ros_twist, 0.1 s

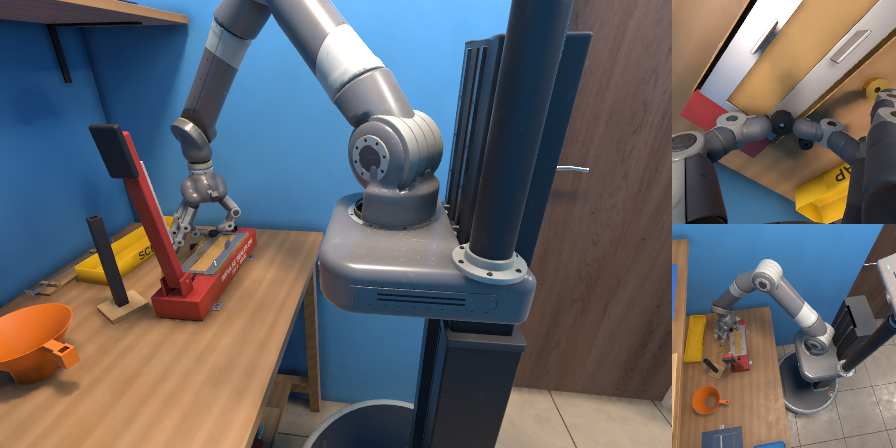R 532 -251 80, 0 0 -100, 79 62 0, 20, tips 0 -24 157, 30 103 173, 0 19 160, -30 102 174. Base. Camera 85 561 511, 11 -90 -43, -99 -12 -1

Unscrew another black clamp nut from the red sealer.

twist: {linear: {x: 0.000, y: 0.000, z: 0.000}, angular: {x: -0.02, y: 0.04, z: -1.03}}
gripper: {position: 0.025}
thumb: {thumb_x: 0.000, thumb_y: -0.011, thumb_z: 0.000}
index: {index_x: 0.000, index_y: 0.000, index_z: 0.000}
middle: {middle_x: 0.000, middle_y: 0.012, middle_z: 0.001}
ring: {ring_x: 0.000, ring_y: 0.000, ring_z: 0.000}
cmd_vel: {linear: {x: 0.000, y: 0.000}, angular: {z: 0.00}}
